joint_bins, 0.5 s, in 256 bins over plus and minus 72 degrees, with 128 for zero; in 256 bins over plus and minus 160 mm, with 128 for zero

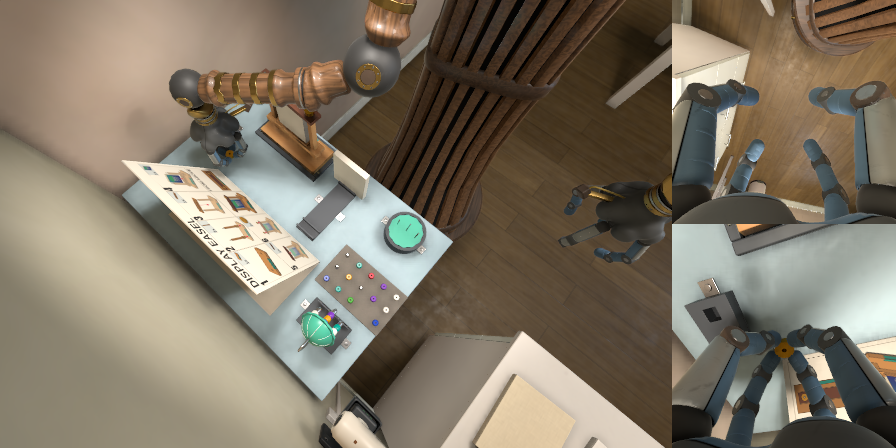R joints -5 26 88 79 -26 -81 -86, 381 -653 860, 0 0 -100, 99 14 0, 21, tips 0 -19 179, 19 0 178, 0 22 179, -22 1 179. L joints 93 60 -136 129 37 -80 99, 347 307 1014, 0 0 -100, -71 -71 0, 90, tips 0 55 179, 55 0 179, 0 -55 179, -54 0 179. Torso joints 671. Base. Camera 745 -161 1740, -28 -11 -95, -34 94 -1

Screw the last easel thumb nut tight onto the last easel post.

118 124 132 141 132 118 123 8 128 128 128 127 128 128 128 127 128 129 128 127 128 128 128 128 128 128 128 117 128 128 128 128 128 128 128 128 128 128 128 128 128 128 128 128
